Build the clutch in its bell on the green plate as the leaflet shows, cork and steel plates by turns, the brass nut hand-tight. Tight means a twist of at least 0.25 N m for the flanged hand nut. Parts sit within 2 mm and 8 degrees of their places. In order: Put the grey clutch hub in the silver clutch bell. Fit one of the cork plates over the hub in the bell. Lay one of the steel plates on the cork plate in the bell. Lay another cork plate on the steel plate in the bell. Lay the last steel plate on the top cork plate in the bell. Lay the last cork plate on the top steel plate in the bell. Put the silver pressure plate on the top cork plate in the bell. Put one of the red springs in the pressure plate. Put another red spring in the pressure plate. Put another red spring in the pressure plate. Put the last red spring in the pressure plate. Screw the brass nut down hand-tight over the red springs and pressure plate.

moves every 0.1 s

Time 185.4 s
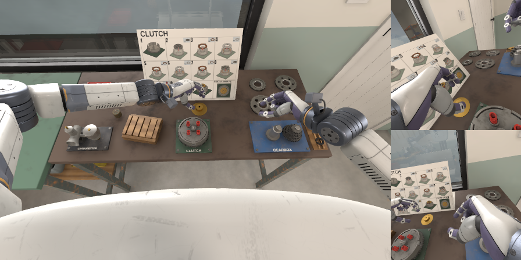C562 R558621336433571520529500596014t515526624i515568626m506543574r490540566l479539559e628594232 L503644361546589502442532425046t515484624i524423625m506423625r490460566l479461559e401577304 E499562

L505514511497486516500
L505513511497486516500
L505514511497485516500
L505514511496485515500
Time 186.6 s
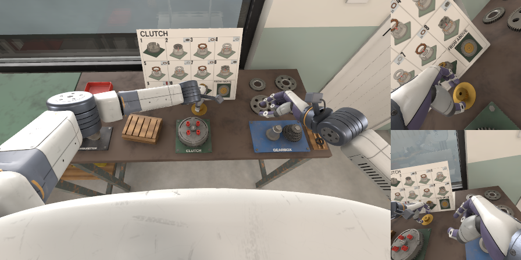C562 R558621336433571520529500596014t515526624i515568626m506543574r490540566l479539559e628594232 L506662370500600500476500403046t515484624i524423625m506423625r490460566l479461559e429590309 E499562

L500500500500500500500
hold
hold
L500505500t500497500i500501500m500501500r500500499
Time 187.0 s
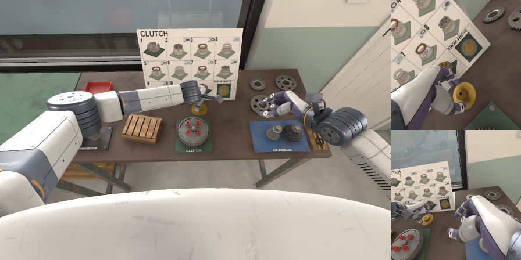C562 R558621336432571520529500596014t515526624i515568626m506543574r490540566l479539559e628594232 L506663371500600500476500403046t515484624i524423625m506423625r490460566l479461559e429590309 E499562

L500511500t500491499i500504500m500504499r500500498l500500499
L500513500t500497500i500501500m500502500r500500499l500500501
L500510500t501490498i499505499m500505499r500500498l500500499
Lt500498500i500502500m500501500r500500501l500500501
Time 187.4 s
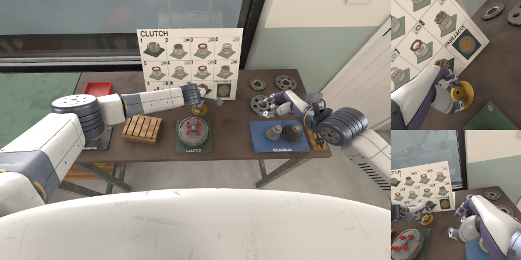C562 R558621336433571520529500596014t515526624i515568626m506543574r490540566l479539559e628594232 L506667371500600500476500403036t515477624i523426625m506426625r490460565l478461559e430592308 E499562

L500502500t501491498i500505499m500504499r500500499l501500499
Lt499506501i501499501m500499501r500500501l501500501
Lr500500501
Ll500500501
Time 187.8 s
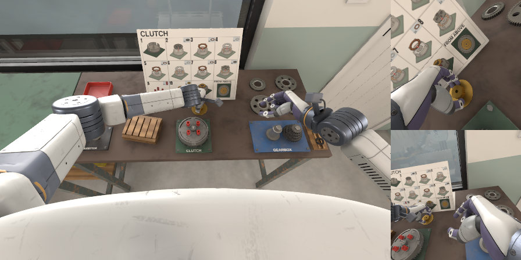C562 R558621336433571520529500596014t515526624i515568626m506543574r490540566l479539559e628594232 L506667371500600500476500403036t515478624i524427626m506427625r490460566l479461559e431592308 E499562

Lt500496501i500506500m500505500
Lt500495500
Lt500494500i500506500m500505500
Lt500494500i499500500m500499500
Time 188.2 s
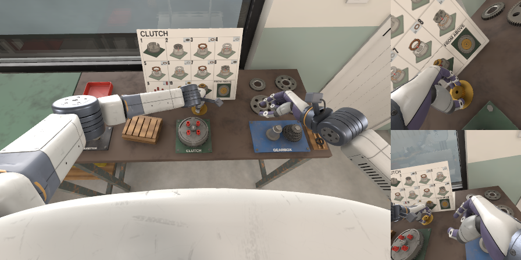C562 R558621336433571520529500596014t515526624i515568626m506543574r490540566l479539559e628594232 L506667371500600500476500403029t515476625i524432626m506431626r490460566l479461560e431592308 E499562

Lt501495499i499503499m500502499
Lt501488497i499507498m500506498r500500498l500500498
Lt502481494i499512497m500511496r500500497l501500497
Lt502480494i499512497r500500497
